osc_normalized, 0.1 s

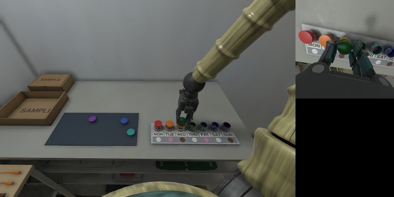R 454 -385 92, 1 1 -100, -51 -86 -2, 38. Base. Head -24 42. Camera 126 -36 638, 67 -30 -67, -41 -91 0

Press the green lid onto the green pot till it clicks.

[-0.046, -0.087, -0.009, 0.000, 0.000, 0.000, 1.00, 0.000, 0.000, 0.000, 0.000, 0.000]
